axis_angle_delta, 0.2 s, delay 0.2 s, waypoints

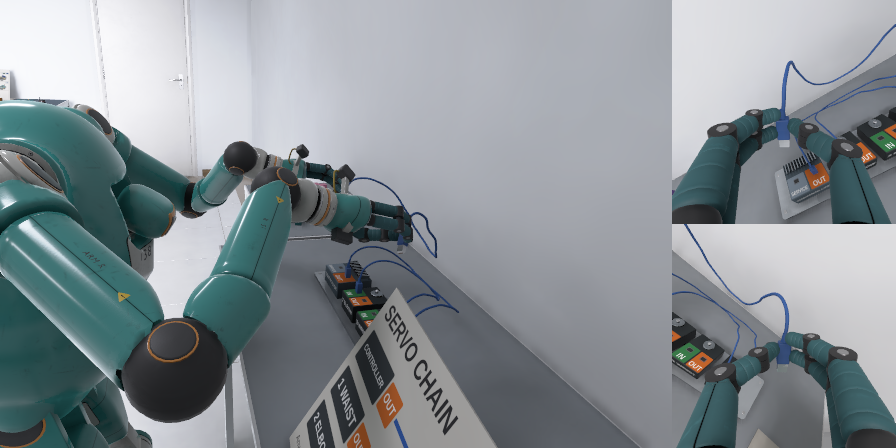R 559 -205 303, 92 14 -38, 35 -74 58, 7, tips 0 -13 145, 12 9 146, -12 12 147. L 557 120 284, 95 -12 -30, -26 -84 -48, 7, tips 0 12 144, 12 -12 146, -12 -13 146. Base. Camera 227 -881 582, 29 89 -34, 96 -29 5

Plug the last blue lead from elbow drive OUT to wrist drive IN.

right position: -0.6 0.8 -4.0; rotation: 0.77 -0.46 -0.44 19.0; gripper: 0.0; thumb: 0.0 1.4 -0.6; index: 0.0 -0.9 -0.4; middle: 0.0 -1.2 -0.5
left position: 0.6 -5.7 -6.9; rotation: -0.77 -0.47 0.43 17.7; gripper: 0.0; thumb: 0.0 -1.6 -0.7; index: 0.0 1.3 -0.6; middle: 0.0 1.4 -0.6
base: 0.0 -0.1 0.0
